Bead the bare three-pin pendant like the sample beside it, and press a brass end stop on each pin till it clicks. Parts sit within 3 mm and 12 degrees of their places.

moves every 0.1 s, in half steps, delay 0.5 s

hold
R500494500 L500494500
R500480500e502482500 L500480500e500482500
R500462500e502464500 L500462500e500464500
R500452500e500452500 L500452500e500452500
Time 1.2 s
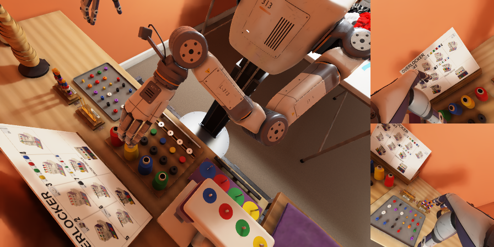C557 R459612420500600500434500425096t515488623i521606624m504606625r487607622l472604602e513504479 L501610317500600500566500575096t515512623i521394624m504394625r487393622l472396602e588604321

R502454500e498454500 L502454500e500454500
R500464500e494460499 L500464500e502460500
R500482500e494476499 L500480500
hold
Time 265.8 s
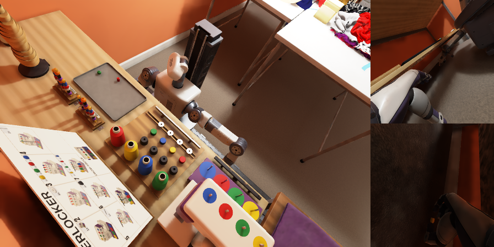C557 R428886378426565483522500403016t517525606i517568607m506543574r490540565l478539559e465836489 L591858356446584503584554495096t515512623i521394624m504394625r487393622l472396602e651756373

R486500498
hold
hold
hold
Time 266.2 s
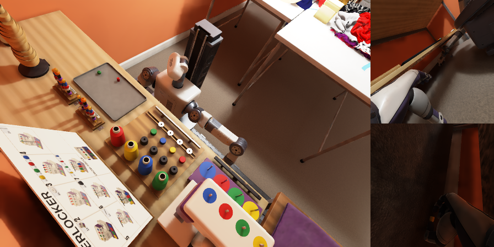C557 R423886376427565480526500404013t517526606i518566607m506543573r490540565l479539559e460833487 L591858356446584503584554495096t515512623i521394624m504394625r487393622l472396602e651756373

hold
R500502500
R500504500
R500506498
hold
R500504500
hold
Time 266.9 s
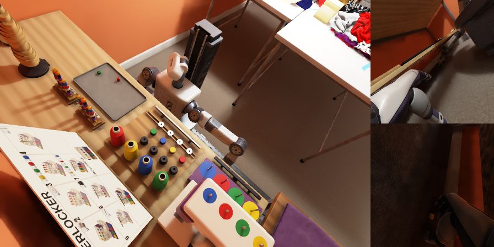C557 R420886375427565480527500404015t517526606i517569608m506543574r490540566l479539560e458832486 L591858356446584503584554495096t515512623i521394624m504394625r487393622l472396602e651756373

R500504500
R500500500
hold
hold
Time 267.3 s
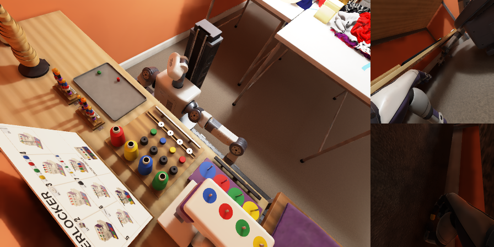C557 R420887375427565480527500404015t517526606i517569608m506543574r490540566l479539560e459832485 L591858356446584503584554495096t515512623i521394624m504394625r487393622l472396602e651756373

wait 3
Rt501505500i501495500
hold
Ri501495500
R500500500t500502500i500495500
Ri500495500
Rt500502500i500495500
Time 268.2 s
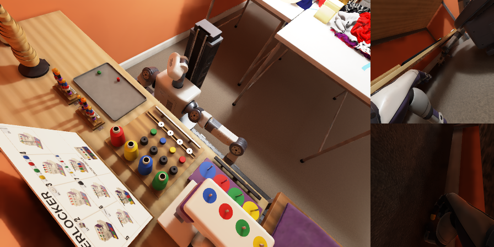C557 R420887375427565480527500404015t517526606i517569608m506543574r490540566l479539560e459832485 L591858356446584503584554495096t515512623i521394624m504394625r487393622l472396602e651756373

Rt500503500i501495500
Rt500503500i501494500
Rt500503500i500500499
Rt500500499i500498498
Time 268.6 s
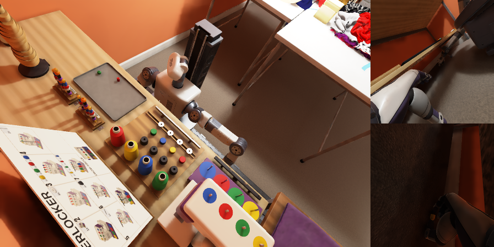C557 R420887375427565480527500404007t517530606i518562608m506543574r490540566l479539560e459832486 L591858356446584503584554495096t515512623i521394624m504394625r487393622l472396602e651756373

Rt501502498i501496498m500500498r500500498l500500498
Rt501501499i501497499m500500497r500500497
Ri500497499m500500497r500500497l500500497
Rm500500497r500500497
